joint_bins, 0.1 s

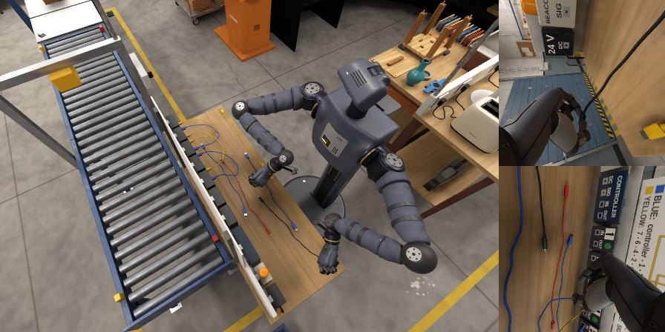R joints 82 28 -101 128 32 -104 45, 457 -120 128, 28 -65 -70, 81 56 -19, 14, tips 15 26 125, 15 67 126, 6 43 75, -10 40 66, -21 40 59. L joints 105 60 -147 134 23 -99 81, 393 415 86, -11 74 -67, -99 -15 0, 2, tips 18 -35 106, 19 -58 108, 6 -45 63, -10 -43 56, -22 -42 51. Torso joints 766. Base. Camera 742 351 1227, -24 -43 -87, -85 52 -2

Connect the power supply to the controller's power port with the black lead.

131 113 122 117 134 118 146 38 128 128 128 128 128 128 128 128 128 128 128 128 128 128 128 128 128 128 128 128 128 128 0 128 128 128 128 128 128 128 128 128 128 128 128 128 128 128 127 128 128 128
